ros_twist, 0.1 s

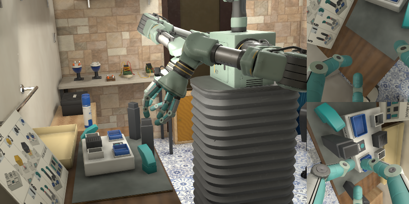R 431 124 1008, 59 -4 -81, 62 -63 48, 37, tips 0 -14 146, 12 7 147, -45 26 147. L 461 380 1042, 57 -5 -82, -43 -87 -25, 62, tips 0 72 147, 17 -10 147, -21 -12 147. Base. Camera 615 1320 1334, -16 -96 -25, -98 18 -5

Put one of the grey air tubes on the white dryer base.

right_twist: {linear: {x: 0.004, y: 0.064, z: -0.066}, angular: {x: -0.11, y: -0.03, z: 0.08}}
right_gripper: {position: 0.037}
right_thumb: {thumb_x: 0.000, thumb_y: 0.000, thumb_z: 0.000}
right_index: {index_x: 0.000, index_y: 0.000, index_z: 0.000}
right_middle: {middle_x: 0.000, middle_y: 0.000, middle_z: 0.000}
left_twist: {linear: {x: -0.035, y: 0.068, z: 0.054}, angular: {x: 0.08, y: -0.05, z: 0.22}}
left_gripper: {position: 0.062}
left_thumb: {thumb_x: 0.000, thumb_y: 0.000, thumb_z: 0.000}
left_index: {index_x: 0.000, index_y: 0.000, index_z: 0.000}
left_middle: {middle_x: 0.000, middle_y: 0.000, middle_z: 0.000}
cmd_vel: {linear: {x: 0.000, y: 0.000}, angular: {z: 0.00}}
